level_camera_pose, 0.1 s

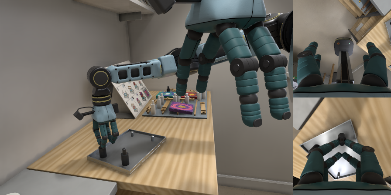R -155 313 618, 0 100 0, -56 0 83, 10, tips 18 -13 131, 19 13 131, -19 7 129, -19 -8 129. L 89 70 247, 0 100 0, -35 0 94, 112, tips 19 66 131, 19 -66 131, -19 -66 131, -19 66 131. Base. Camera 372, -2 26 96, 100 6 0
R461578405500600500444500583010t500500500i500500500m500500500r500500500 L522517312500600500465500594112t500500500i500500500m500500500r500500500 B500500500

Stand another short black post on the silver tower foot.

R461578405500600500444500583022t500492500i500509500m500511501r500490501
